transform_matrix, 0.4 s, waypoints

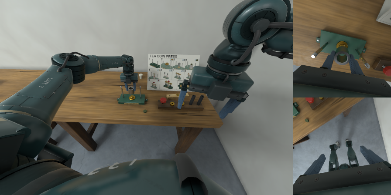R 346 -69 322, 0 0 -100, 0 -100 0, 110. L 609 310 111, 0 0 -100, 27 -96 0, 43. Base. Head 18 43. Camera 109 26 548, 70 23 -68, 31 -95 0
right matrix: 1.000 -0.001 0.000 0.346 -0.001 -1.000 0.000 -0.069 0.000 0.000 -1.000 0.322; gripper: 0.110
left matrix: 0.963 0.269 -0.004 0.609 0.269 -0.963 -0.003 0.310 -0.004 0.002 -1.000 0.111; gripper: 0.043
base: 0.000 0.000 0.000
head: 0.317 0.743

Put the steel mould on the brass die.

left matrix: 0.963 0.269 0.001 0.610 0.269 -0.963 -0.002 0.311 0.000 0.002 -1.000 0.094; gripper: 0.034
